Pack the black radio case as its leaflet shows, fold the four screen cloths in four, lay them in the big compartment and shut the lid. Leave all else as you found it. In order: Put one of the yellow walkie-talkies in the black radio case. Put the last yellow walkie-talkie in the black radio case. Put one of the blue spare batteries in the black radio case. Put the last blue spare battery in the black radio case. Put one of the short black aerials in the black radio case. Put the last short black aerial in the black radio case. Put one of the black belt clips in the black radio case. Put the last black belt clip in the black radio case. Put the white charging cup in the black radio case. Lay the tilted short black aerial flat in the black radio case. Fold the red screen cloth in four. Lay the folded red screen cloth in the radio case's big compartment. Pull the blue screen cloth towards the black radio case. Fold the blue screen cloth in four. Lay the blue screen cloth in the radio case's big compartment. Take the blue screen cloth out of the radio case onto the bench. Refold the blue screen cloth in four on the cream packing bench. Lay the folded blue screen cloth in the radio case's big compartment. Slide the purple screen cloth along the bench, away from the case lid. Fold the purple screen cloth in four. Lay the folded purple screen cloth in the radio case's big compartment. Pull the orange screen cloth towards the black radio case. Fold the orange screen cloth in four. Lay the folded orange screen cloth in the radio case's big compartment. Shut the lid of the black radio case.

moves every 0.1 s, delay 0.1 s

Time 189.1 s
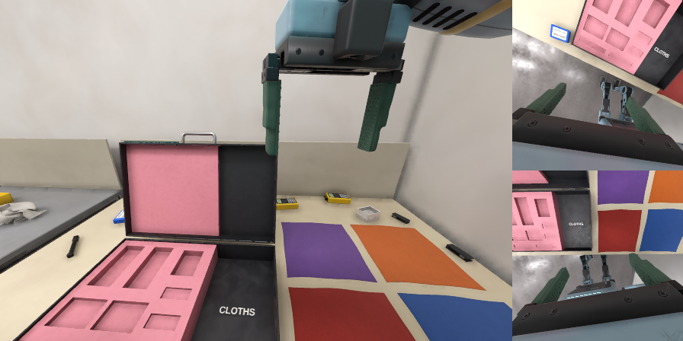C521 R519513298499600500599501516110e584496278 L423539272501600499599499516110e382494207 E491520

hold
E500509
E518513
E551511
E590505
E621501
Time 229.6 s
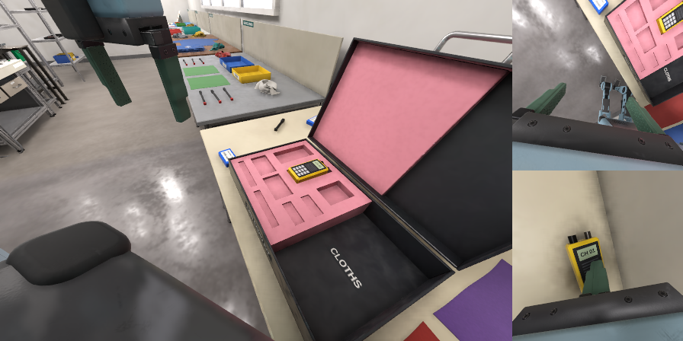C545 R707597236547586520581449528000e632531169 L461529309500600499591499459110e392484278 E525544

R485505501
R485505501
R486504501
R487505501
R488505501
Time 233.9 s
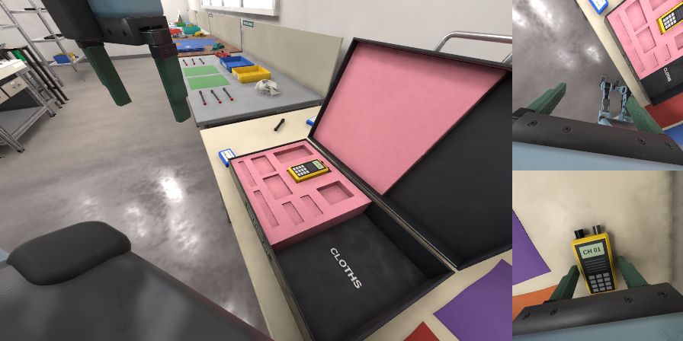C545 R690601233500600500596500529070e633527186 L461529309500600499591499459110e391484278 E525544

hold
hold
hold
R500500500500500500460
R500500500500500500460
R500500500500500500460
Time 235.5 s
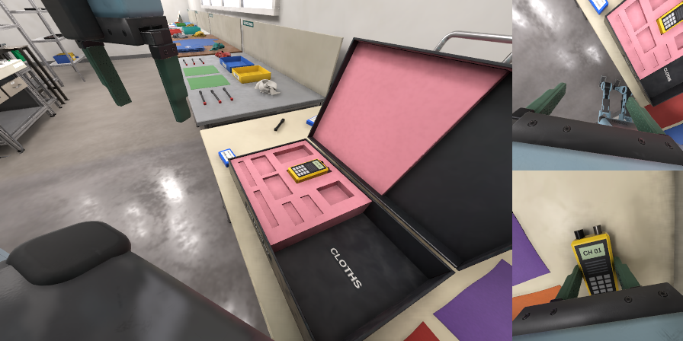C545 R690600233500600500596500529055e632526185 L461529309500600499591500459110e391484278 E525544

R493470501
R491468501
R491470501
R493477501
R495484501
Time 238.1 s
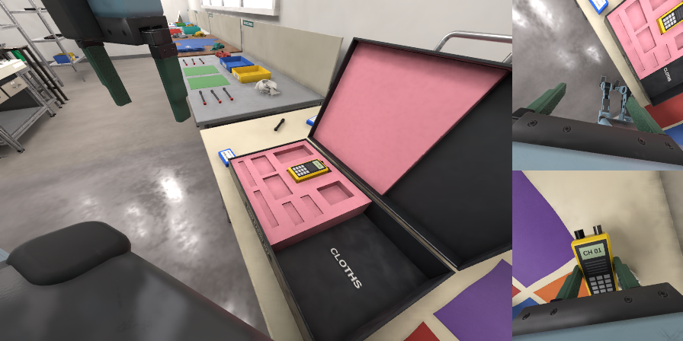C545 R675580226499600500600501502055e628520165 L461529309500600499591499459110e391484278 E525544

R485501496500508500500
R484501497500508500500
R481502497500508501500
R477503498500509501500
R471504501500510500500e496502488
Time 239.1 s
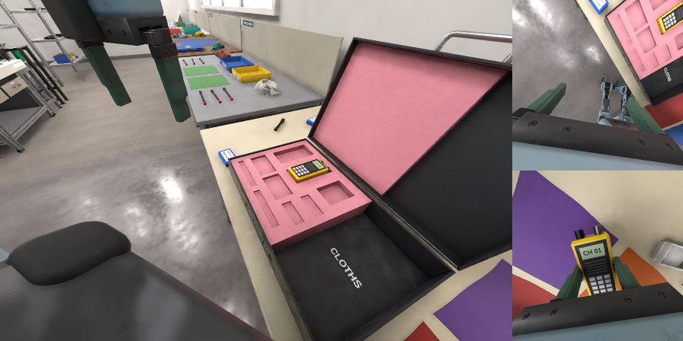C545 R648584228499600500596501471055e626529154 L461529309500600499591499459110e391484278 E525545

R475498509500503500500e504521501
R475498509500503501500e505519506
R475497510500503501500e505517507
R475496509500503500500e505513508
R475496508500502500500e505511508
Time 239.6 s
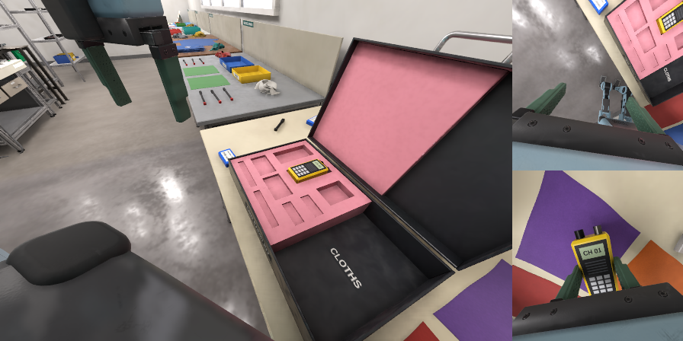C545 R634582233499600500594501466055e628539157 L461529309500600499591499459110e391484278 E525544

R476494509500502500500
R476494508500502500500
R477494507
R478493506500501500500e503502509 Le499500500
R479493505
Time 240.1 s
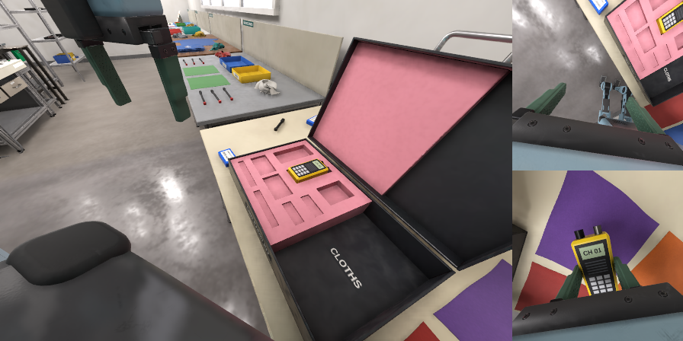C545 R622579237500600499593500463055e630543162 L461529309500600499591499459110e391484278 E525545

R478492505501502501500
R480492504
R483493503500501500500e502498509 Le500500500
R485493503500501500500e503497508
R486493502500502500500e503498506
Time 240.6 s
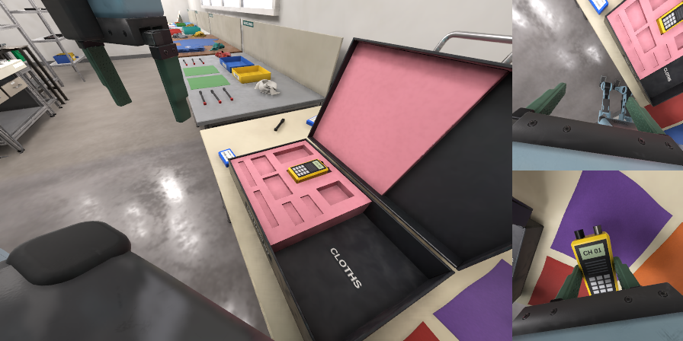C545 R612576239500600500592500461055e632543167 L461529309500600499591500459110e391484278 E525544

R487495501e502498505
R489495500500501500500e501496504 Le500499500
R491495500
R492496500500501500500
R493496500
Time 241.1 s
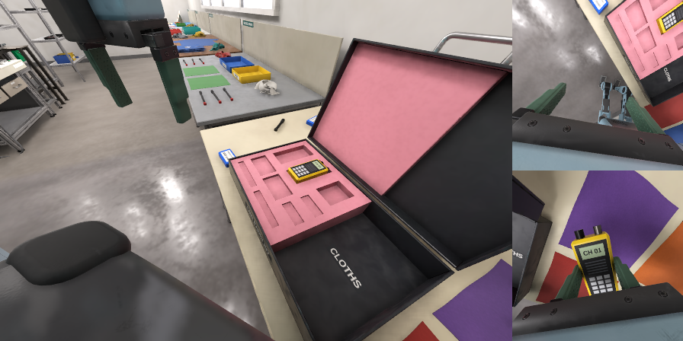C545 R606574239500600500591500459055e632542170 L461530309500600499591499459110e391484278 E525544

R495497500
R496498499
R497498499
R499498500500501500500
hold
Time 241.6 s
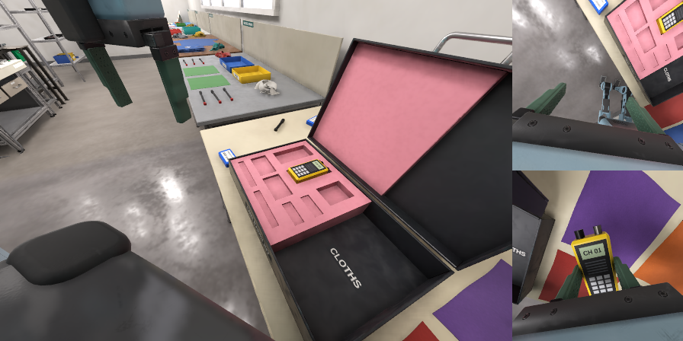C545 R604573239500600500591500458055e633542171 L461530309500600499591499459110e391484278 E525544

hold
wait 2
B500502498
B501505496
B501508495
B502510493
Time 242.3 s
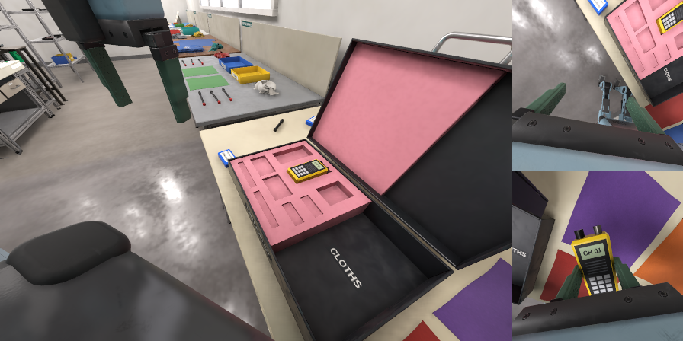C545 R604573239500600500591500458055e632542171 L461530309500600499591500459110e391484278 E525544

B502512491
B502514490
B502517488
R499499500 B503519486
B503521485
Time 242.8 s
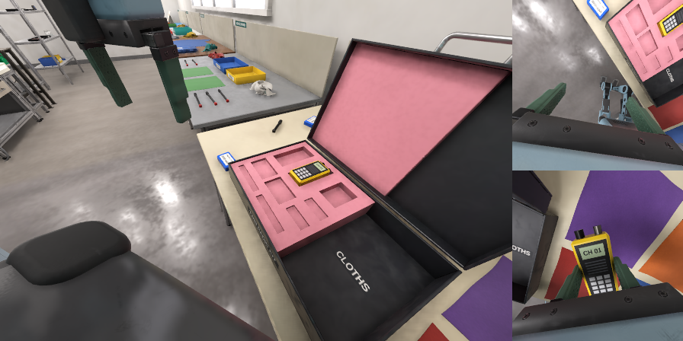C545 R604573239500600500591500458055e633542171 L461530309500600499591500459110e391484278 E525544

B504523484
B504524482
B504526480
B505528479
B505530478
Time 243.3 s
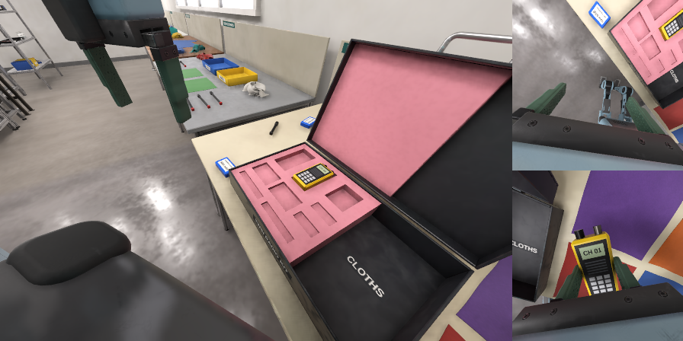C545 R604573239500600500591500458055e633542171 L461530309500600499591500459110e391484279 E525544

B505532477
B505533476
B506535475
B506536474
B506537473
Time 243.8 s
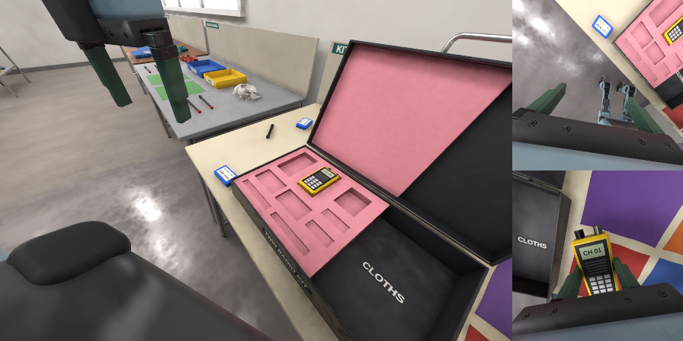C545 R604573239500600500591500458055e633542171 L461530309500600499591500459110e391484278 E525544

B506537473
B507538472
B507539472
B507539471
B507540471
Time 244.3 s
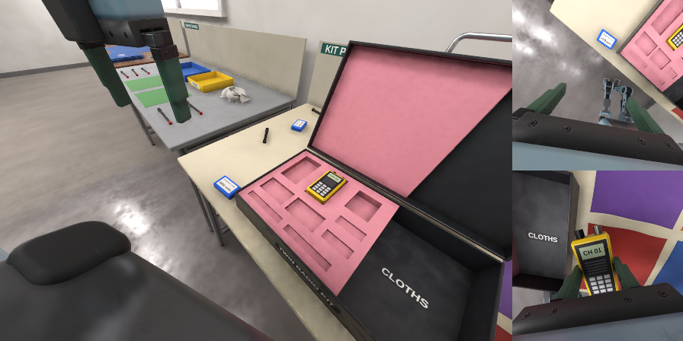C545 R604573239500600500591500458055e633542171 L461530309500600499591500459110e391484278 E525544

B507540471
B507540471
B507540471
B506540471
B506539471
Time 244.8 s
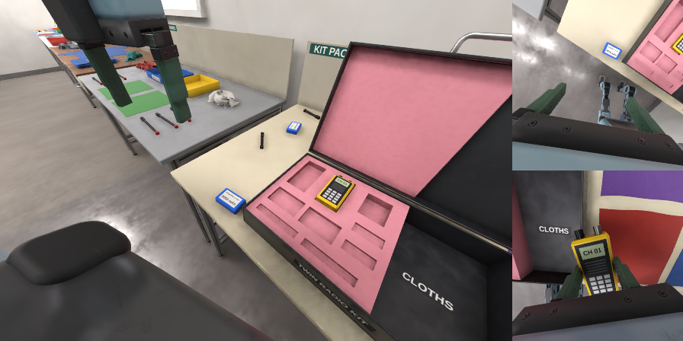C545 R604573239500600500591500458055e633542171 L461530309500600499591500459110e391484278 E525544

B507539471
B507539472
B506538473
B506536473
B506535474
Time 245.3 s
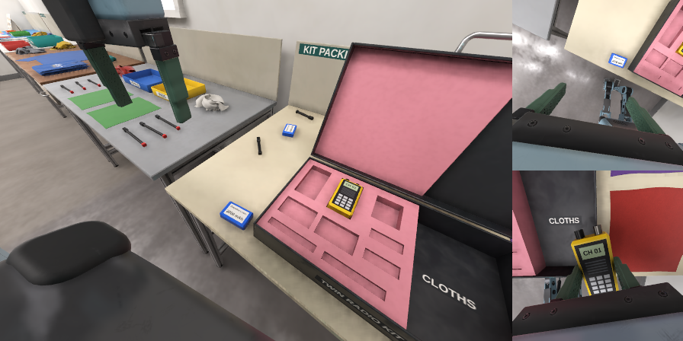C545 R604573239500600500591500458055e633542171 L461530309500600499591499459110e392484278 E525545

B506535475
B506534476
B505532477
B505530478
B505528479
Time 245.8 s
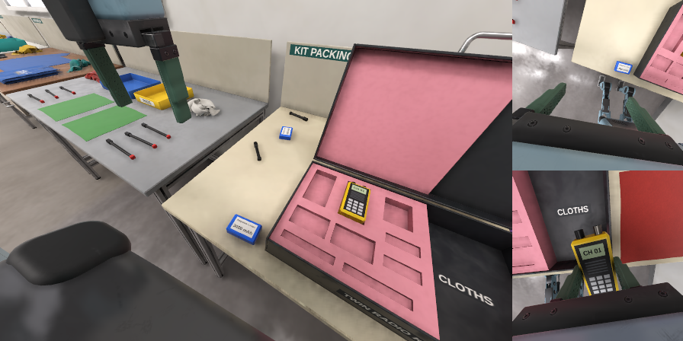C545 R604573239500600500591500458055e633542171 L461530309500600499591499459110e392484278 E525545

B504526480
B504525482
B504523483
B503521485
B503519486
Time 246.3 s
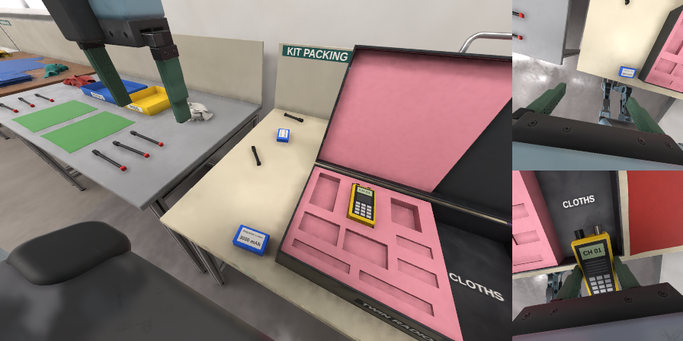C545 R604573239500600500591500458055e633542171 L461530309500600499591499459110e392484278 E525544

B503517488
B502515489
B501512491
B501510493
B501507495
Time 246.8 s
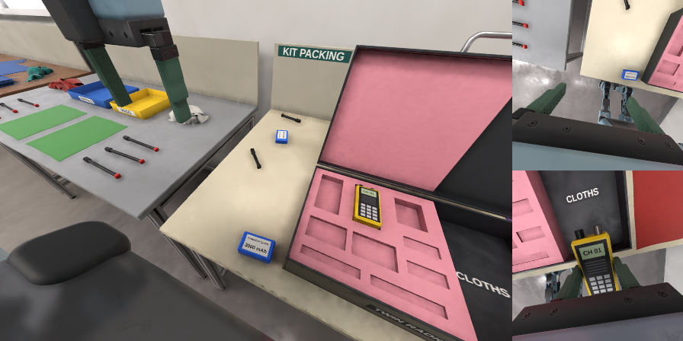C545 R604573239500600500591500458055e633542171 L461530309500600499591499459110e392484278 E525544

B501505496
hold
hold
hold
R495499507
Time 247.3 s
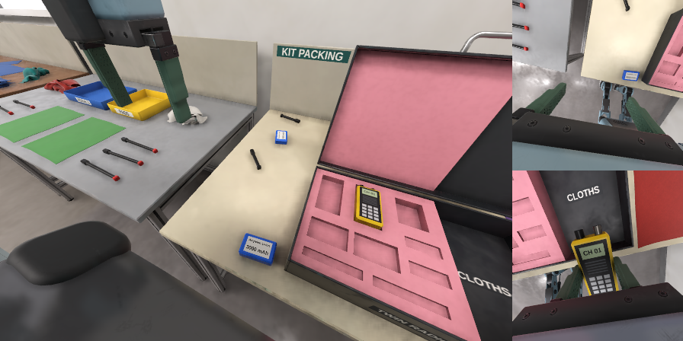C545 R604573239500600500591500458055e633542171 L461530309500600499591499459110e391484278 E525544

R488499517
R483500526
R479500531
R477500534
R476499536e498498549
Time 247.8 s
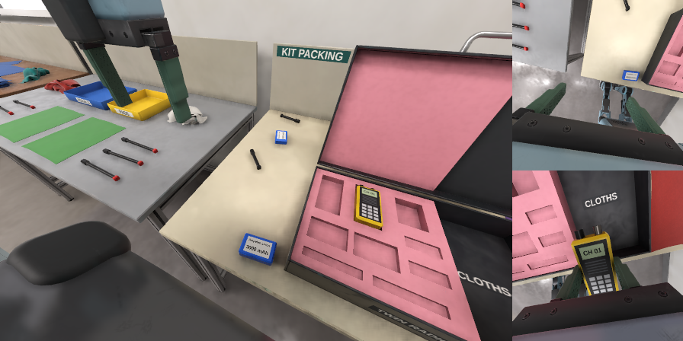C545 R595573252500600499591499458055e634543191 L461530309500600499591500459110e391484278 E525544

R474499537501499501500e495493546
R474499537e492493545
R475500536e490490542
R475500536e487486541
R475499536e485489540
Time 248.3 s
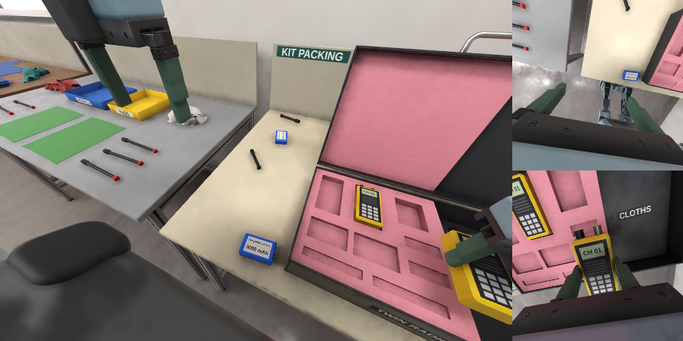C545 R581573272500600499591500459055e630538215 L461530309500600499591500459110e391484278 E525544

R475499536e482495541
R475500537e481498539
R475501537e479497537
R475501536
R475502535
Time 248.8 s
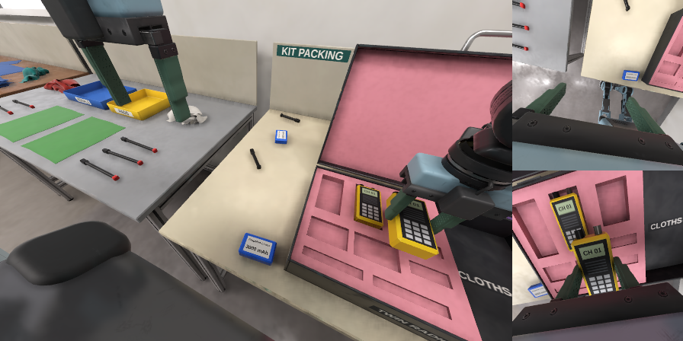C545 R568573292500600500591500459055e618536237 L461529309500600499591500459110e391484278 E525544

R475504535
R475504536
R475504536
R475505534
R480509529
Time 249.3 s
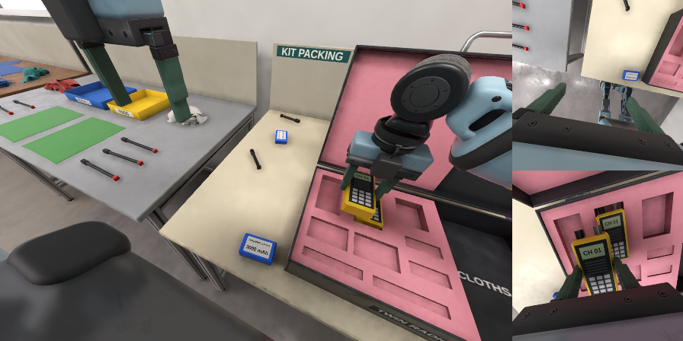C545 R554575311500600499591499458055e603537253 L461530309500600499591500459110e391484278 E525544

R486514522e482503513
R493516515
R498515508
R500509503
hold
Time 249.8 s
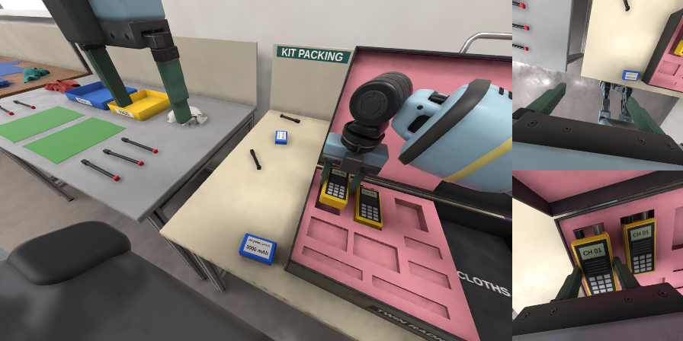C545 R550583319500600500591500459055e597540258 L461530309500600499591499459110e391484278 E525544

hold
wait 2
R499500500
R499501499
R498502499
R498503499500499501500
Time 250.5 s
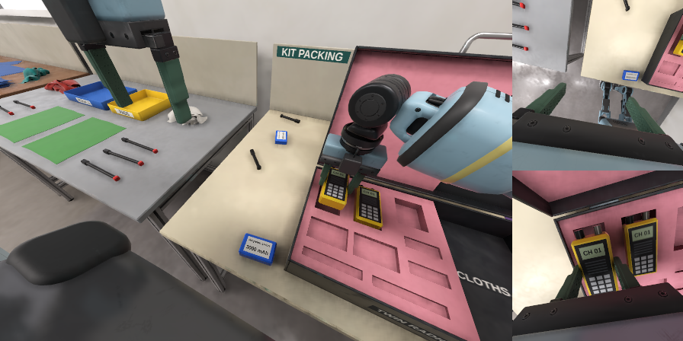C545 R550584319500600500591500458055e597540258 L461530309500600499591499459110e391484278 E525544

R497504499
R499504500
R499505500
R500505500
R500505499
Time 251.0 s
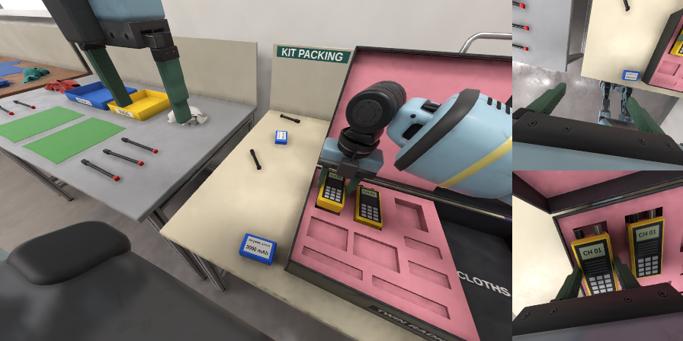C545 R549586318499600500591501459055e597542258 L461530309500600499591499459110e391484278 E525544

R500505500
R500505500
R500507500
R500499500
R500499500501500500500
